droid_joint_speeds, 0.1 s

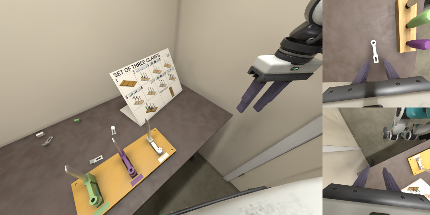R joints 106 80 -80 119 -75 110 -129, 339 -370 1068, 0 0 -100, 15 99 0, 50. L joints 93 130 -98 125 -94 86 -61, 165 535 904, 0 0 -100, -83 -55 0, 50. Torso joints 370. Base. Camera 149 -18 1340, 68 -15 -72, -22 -97 0

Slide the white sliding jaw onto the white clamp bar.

[0.00, 0.01, 0.00, 0.00, 0.00, 0.00, -0.01, 0.61, -0.06, -0.09, -0.27, -0.07, -0.15, -0.25, -0.01, 0.61, 0.000, 0.000, 0.000, 0.00]
